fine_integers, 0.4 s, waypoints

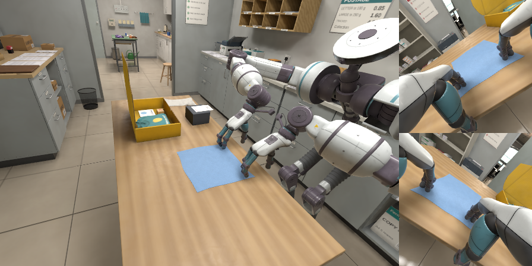R 689 -91 21, -1 0 -100, 100 4 -1, 97, tips 21 0 153, 30 117 155, 6 119 154. L 693 102 21, 0 0 -100, -100 3 0, 96, tips 21 -1 153, 30 -116 155, 6 -119 154. Base. Camera 1178 534 525, -37 -77 -52, -92 39 7
68889,-9127,2094,-21777,-22559,119,9747,2129,15,15320,3018,11727,15489,567,11878,15406,69345,10174,2065,21828,-22538,-45,9614,2118,-98,15317,3016,-11649,15489,606,-11854,15400,0,0,0

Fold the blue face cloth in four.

68001,-9085,1654,-21963,-22776,-392,8293,2176,1133,15357,2983,10971,15490,566,11371,15458,68433,10190,1505,22032,-22775,417,7515,2158,-1209,15354,2983,-10973,15540,604,-11265,15448,19,-1,0
